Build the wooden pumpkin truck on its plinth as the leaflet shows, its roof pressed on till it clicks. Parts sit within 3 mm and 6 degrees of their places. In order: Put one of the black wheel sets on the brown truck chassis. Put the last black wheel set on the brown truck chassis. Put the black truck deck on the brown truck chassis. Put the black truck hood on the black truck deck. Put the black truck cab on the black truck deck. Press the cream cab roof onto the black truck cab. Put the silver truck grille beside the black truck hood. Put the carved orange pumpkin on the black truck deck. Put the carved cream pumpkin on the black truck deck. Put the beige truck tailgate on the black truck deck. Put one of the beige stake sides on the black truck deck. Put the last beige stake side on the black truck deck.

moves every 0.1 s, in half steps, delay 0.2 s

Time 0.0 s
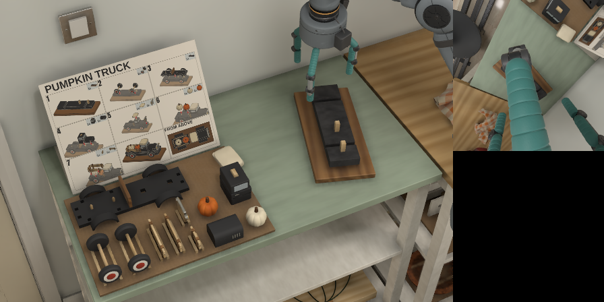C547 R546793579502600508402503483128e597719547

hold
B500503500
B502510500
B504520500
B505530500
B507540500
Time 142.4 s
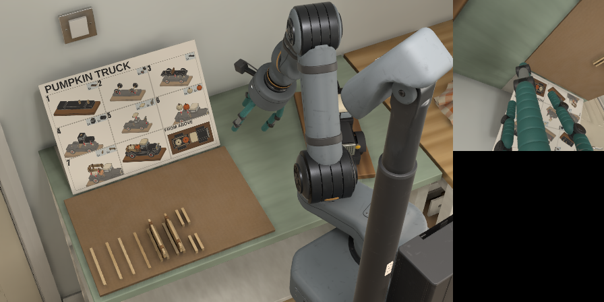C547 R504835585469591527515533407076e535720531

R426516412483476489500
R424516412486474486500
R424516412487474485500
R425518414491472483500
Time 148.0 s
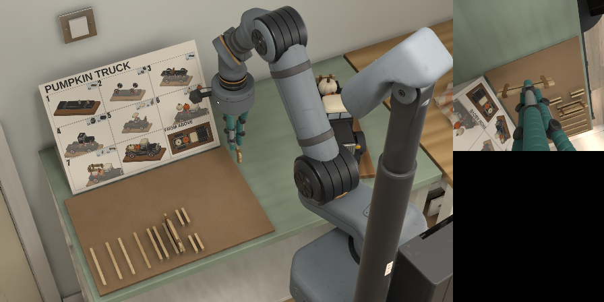C547 R498839575500600499571500430010e519726535

R573494582501508499500
R575494584501506499500
R575496581501506501500
R573496579501506501500
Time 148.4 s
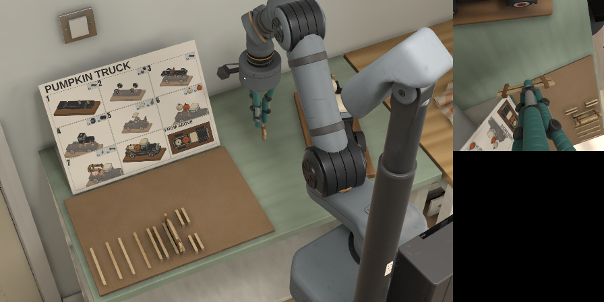C547 R514838592500600499568499426010e529729546

R573498579501506499500
R572502578501506499500
R569506575503506500500
R566508572501506501500
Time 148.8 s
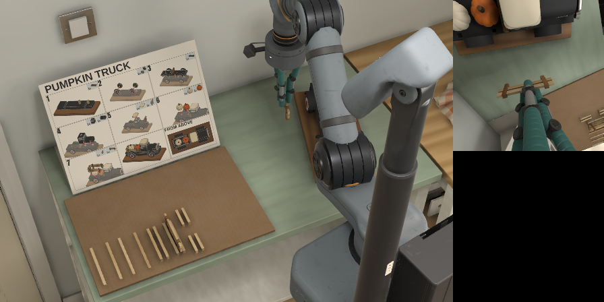C547 R530837610500600499564499423010e539735557

R563512570503506500500
R561520567503506500500
R553526560
R535534539501502501500
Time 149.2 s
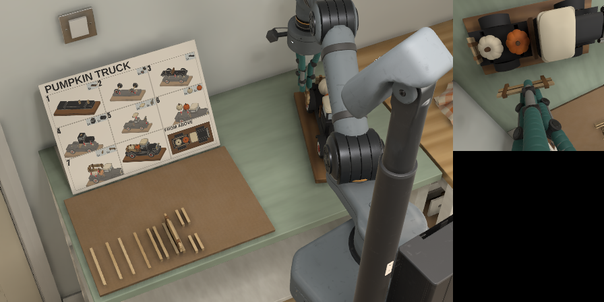C547 R544839625500600499561499421010e549744568

R516536521
R502524507
hold
hold
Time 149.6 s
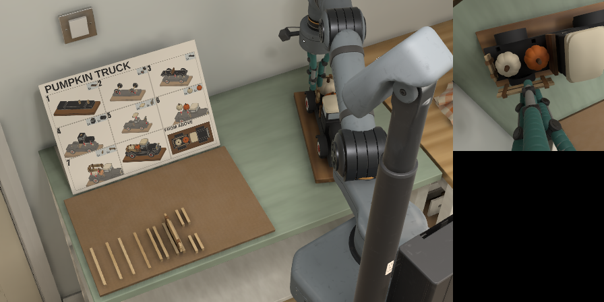C547 R551846632500600499560500420010e555756576

hold
R501500501
R503504500
R506506500
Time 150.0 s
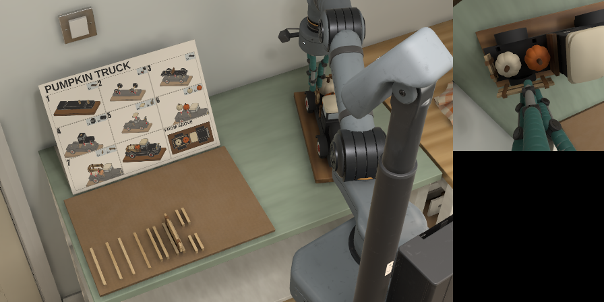C547 R551847632500600500559500420010e555756575

R507508501500502500500
R507508501
R507508501
R507508501
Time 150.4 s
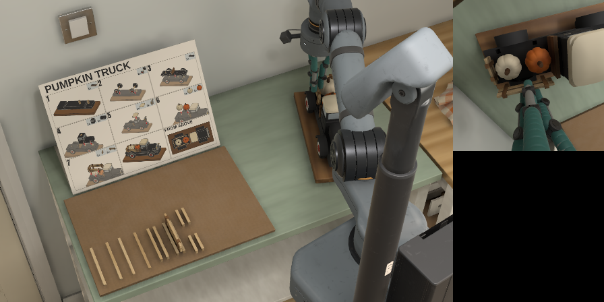C547 R552848632500600500559500419010e555756576

R507510501
R506510500
R503510500
R500510500
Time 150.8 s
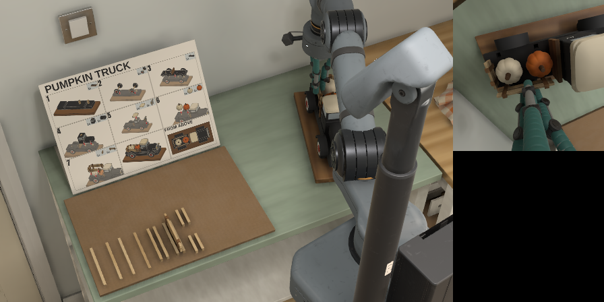C547 R553850632500600500559500419010e556757576

R500510500
R500510500
R500512500
R500512500
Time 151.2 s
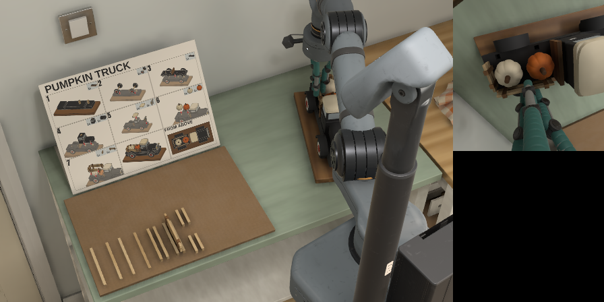C547 R554852632500600500559500419010e556758577

R500510500
R500510500
hold
hold
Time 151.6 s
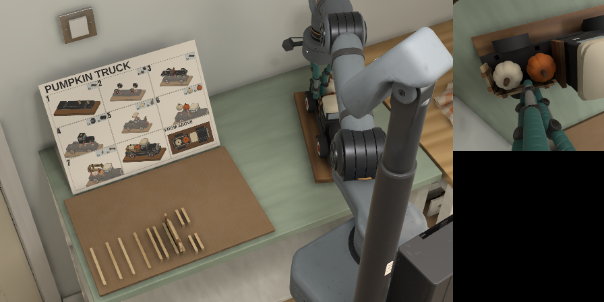C547 R553854632500600500559500419010e556759577

hold
R500498500500500500510
R501496501500500500507
R503496500
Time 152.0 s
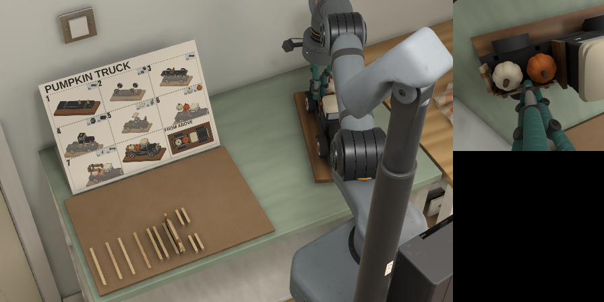C547 R553855632500600500559500419010e556760577

R500494500
R500478500
R499460499
R499442496
